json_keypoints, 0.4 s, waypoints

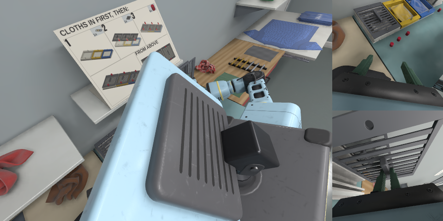R 559 -573 172, 74 -68 3, -3 0 100, 13. L 425 213 154, 40 -53 -75, -79 -61 1, 79. Base. Camera 130 160 821, 44 -48 -76, -80 -59 -9
{"right": {"points": [470.5, -491.3, 169.0, 559.3, -572.6, 155.3, 558.3, -572.4, 188.7]}, "left": {"points": [377.3, 276.2, 244.2, 386.1, 182.7, 154.5, 464.6, 243.6, 153.7]}, "base": [0.0, 0.0, 0.000]}

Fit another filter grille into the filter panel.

{"right": {"points": [416.1, -390.9, 193.6, 517.7, -452.2, 171.3, 523.6, -445.7, 196.4]}, "left": {"points": [377.4, 276.3, 244.4, 386.1, 182.8, 154.7, 464.7, 243.7, 153.9]}, "base": [-0.1, 0.0, 0.000]}
